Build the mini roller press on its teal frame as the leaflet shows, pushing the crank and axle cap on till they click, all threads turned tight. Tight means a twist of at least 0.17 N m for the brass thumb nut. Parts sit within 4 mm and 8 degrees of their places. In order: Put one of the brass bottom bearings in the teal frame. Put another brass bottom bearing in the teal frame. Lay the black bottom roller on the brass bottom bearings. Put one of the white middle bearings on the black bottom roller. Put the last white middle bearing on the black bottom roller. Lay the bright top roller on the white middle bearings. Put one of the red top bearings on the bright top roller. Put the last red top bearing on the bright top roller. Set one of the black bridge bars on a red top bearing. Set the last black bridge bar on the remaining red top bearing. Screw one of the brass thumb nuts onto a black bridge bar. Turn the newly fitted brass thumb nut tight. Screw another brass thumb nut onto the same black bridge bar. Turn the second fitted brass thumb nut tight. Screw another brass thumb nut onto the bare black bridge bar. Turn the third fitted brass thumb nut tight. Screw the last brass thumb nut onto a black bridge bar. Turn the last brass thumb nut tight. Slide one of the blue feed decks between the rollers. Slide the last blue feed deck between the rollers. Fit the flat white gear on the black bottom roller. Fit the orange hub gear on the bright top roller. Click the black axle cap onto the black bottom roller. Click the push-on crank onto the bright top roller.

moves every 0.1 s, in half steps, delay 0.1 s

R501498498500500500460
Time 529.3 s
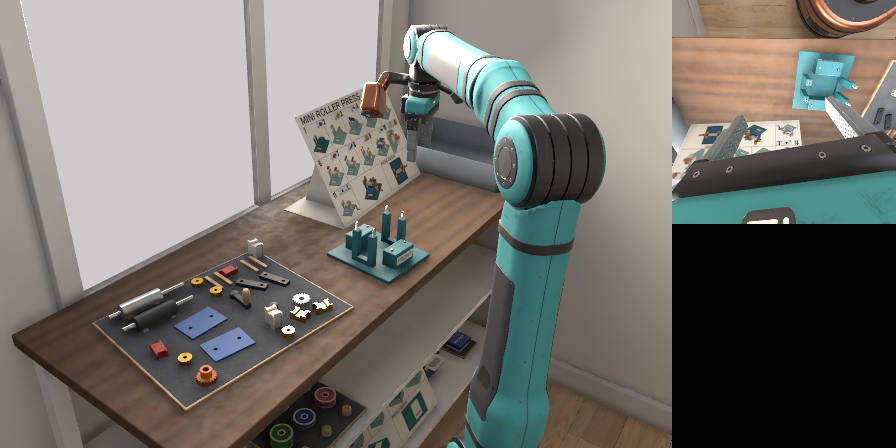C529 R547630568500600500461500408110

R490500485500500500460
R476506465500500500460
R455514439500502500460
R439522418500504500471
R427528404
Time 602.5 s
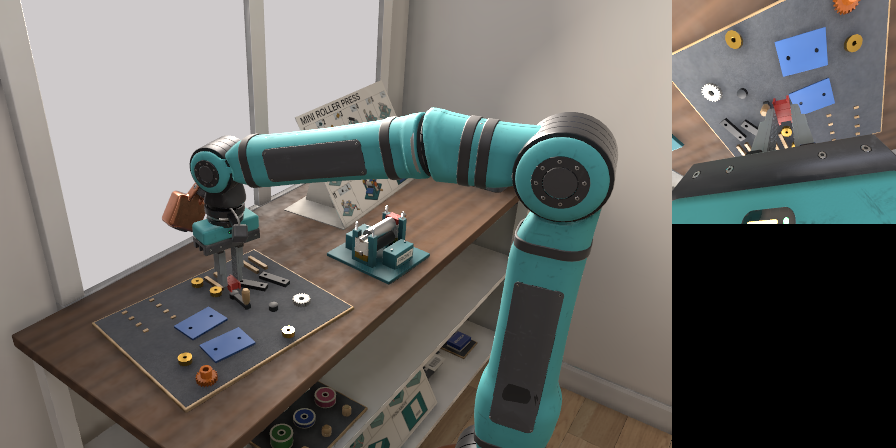C529 R456661489499600499423499436021

R632468603503488499500
R631472605501490498500
R631474605501490498500
R631478605502490497500
R631480605502488497500
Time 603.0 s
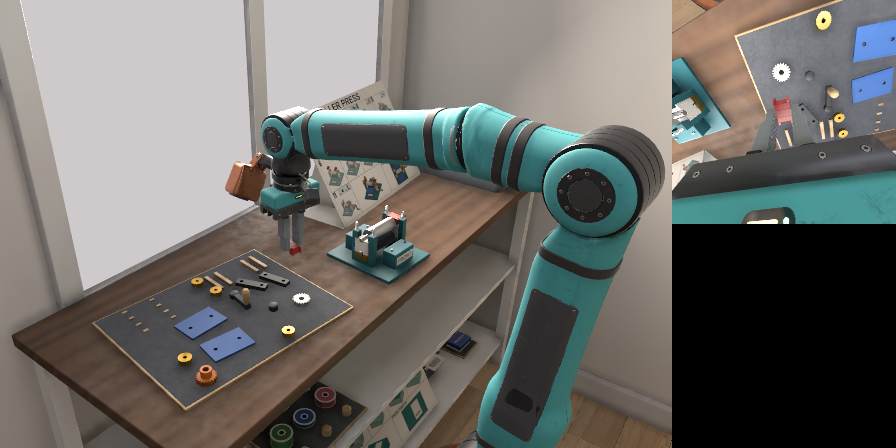C529 R483656511499600499429499430021

R631486605502488497500
R627490603501490498500
R616496594501492498500
R603500581501492498500
R579510563
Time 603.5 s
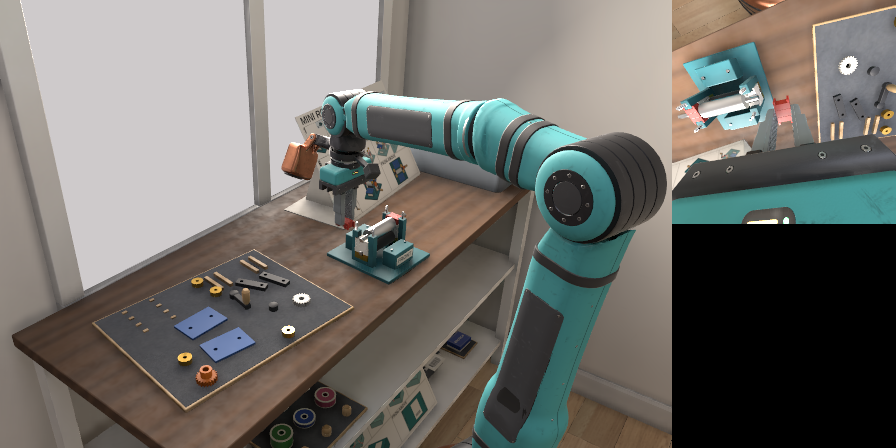C529 R507654531499600499433499426021

R557516545
R532514524
R514508511
R505500503503500499500
hold
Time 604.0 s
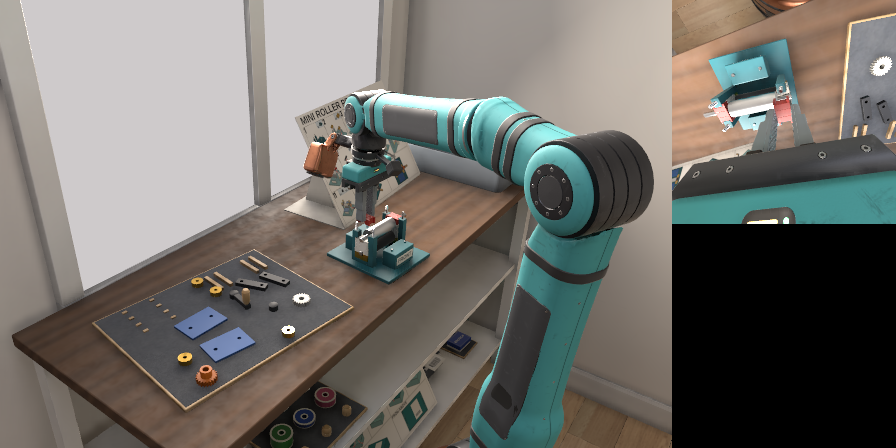C529 R516656538500600499435500424021

R501498498
R501500498
R501512498
R500522500
R500528500
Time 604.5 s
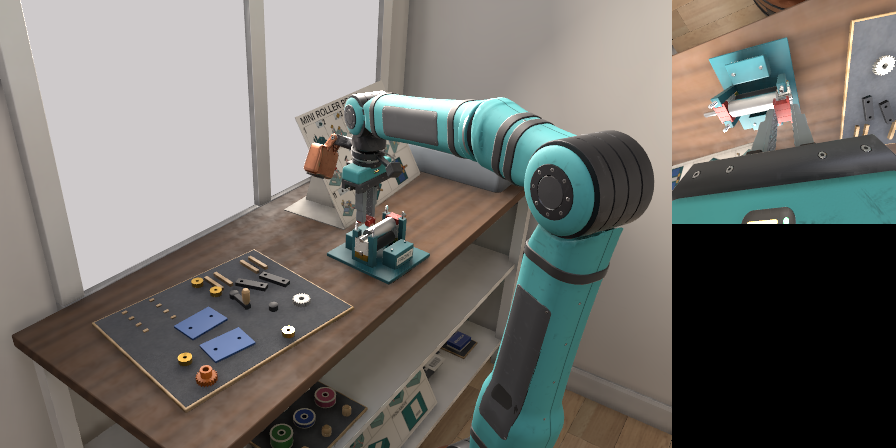C529 R516658539500600500435500424021

R501524498
R501522498
R501518498
R501516498
R501514498
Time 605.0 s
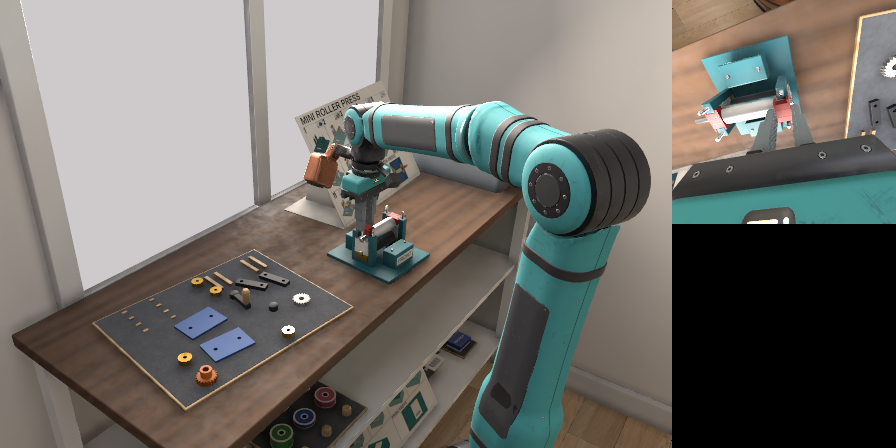C529 R516663539500600500435500424021

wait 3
R501502498
R501490498
R501480498
R502468497
R502464497
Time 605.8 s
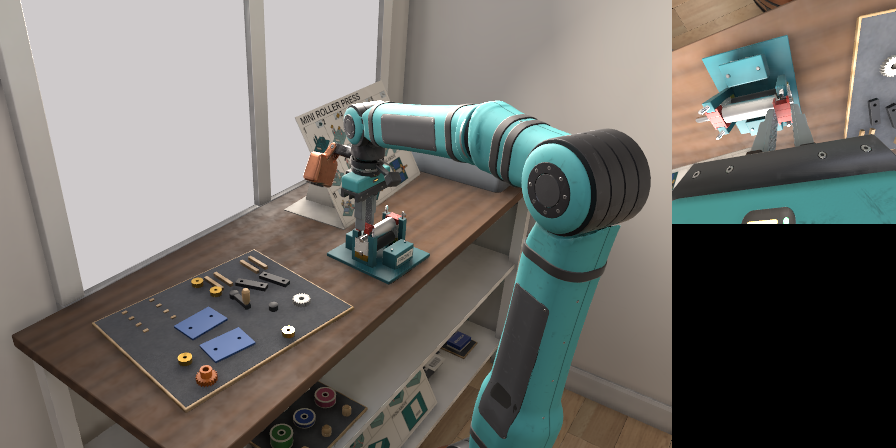C529 R516661539500600500435500424021

R502466497
R501476498
hold
hold
hold
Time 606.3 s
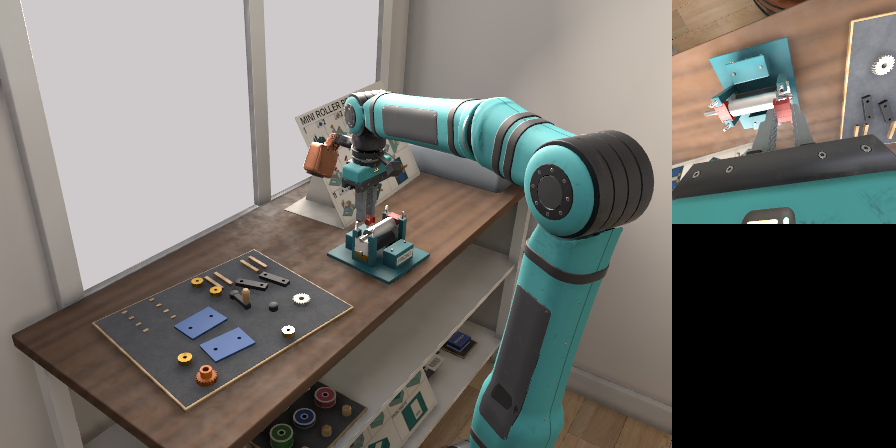C529 R516656539500600500435500424021

hold
hold
R500498496
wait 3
R499510497
R499522497
R499528497
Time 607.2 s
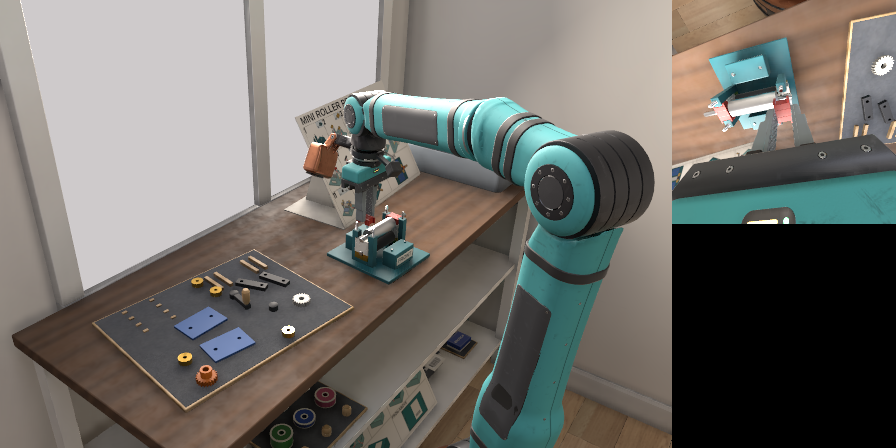C529 R516657539500600500435500424021

R500526496
R502522497
R501518498
R501516498
R501514498
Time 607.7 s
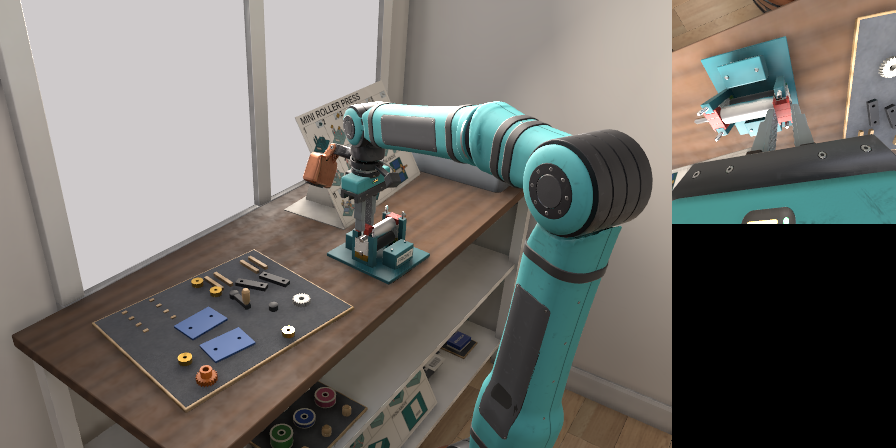C529 R516663538500600500435500424021

hold
hold
hold
hold
R501498498500502500510
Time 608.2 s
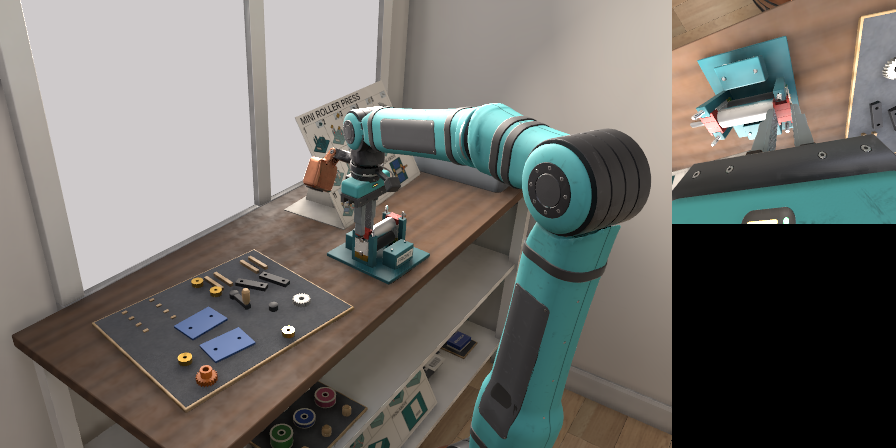C529 R516665538500600500435500424021

R501498498500502500507
hold
hold
R499486497
R499464497500498500500
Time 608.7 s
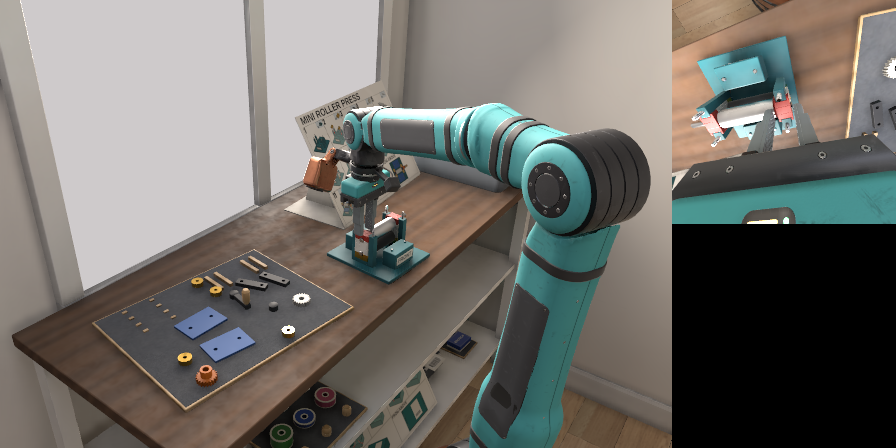C529 R516665538500600500434500425028

R490438494500496500500
R473420487500490500500
R447422476500484500500
R419440464500480500500
R400466457500480500500
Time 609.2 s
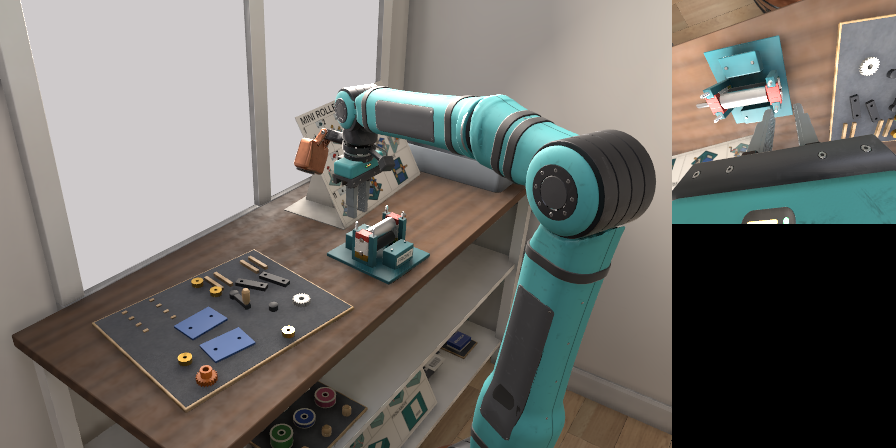C529 R510652536501600500439500421028

R390490454499480502500
R387510452499480502500
R387522452499480502500
R388532453499480502500
R390540454499480502500
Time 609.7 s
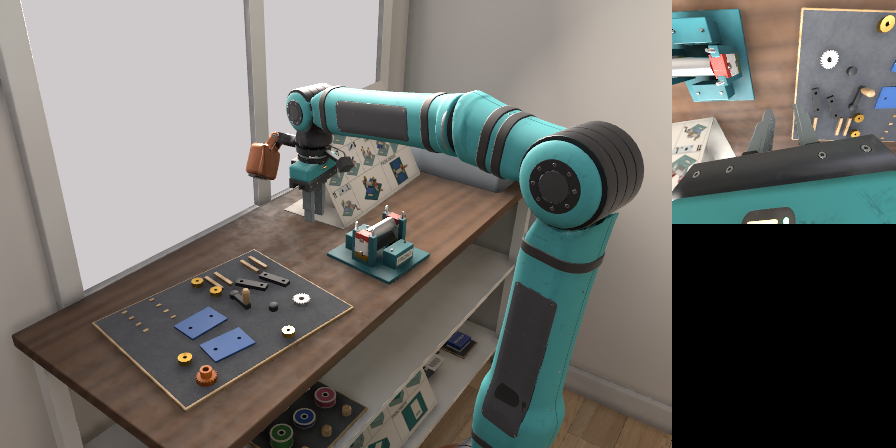C529 R484652525501600500453501412028

R394550456499478502500
R396556455499478502500
R404560458499480502500
R416562462499482502500
R434560470501486503500
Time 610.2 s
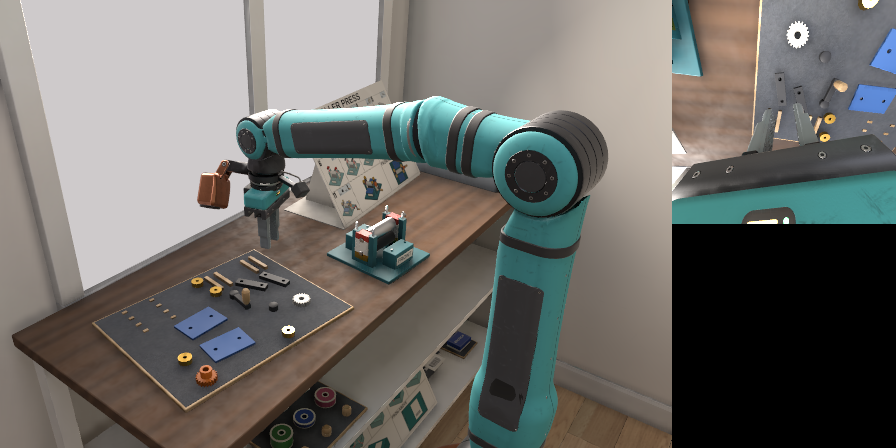C529 R463664516501600500467500406028

R454554480
R473540487
hold
hold
hold
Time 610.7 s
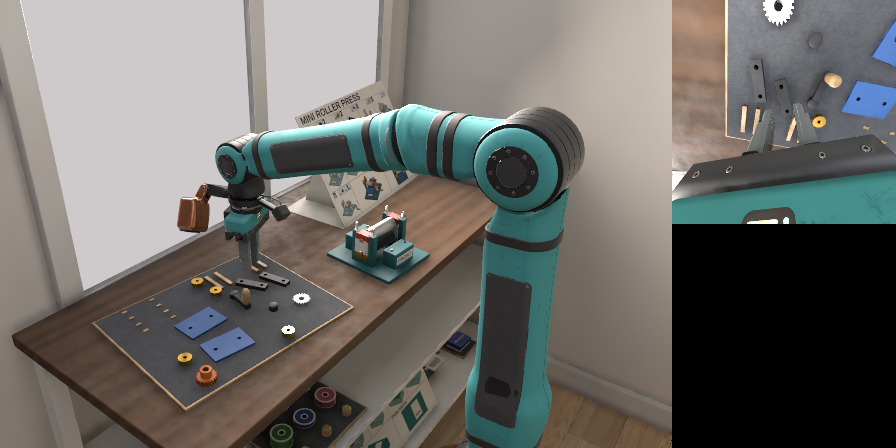C529 R456672514500600500470500404028

hold
R500516500
R501534498
R499550497
R500552496
R501546498
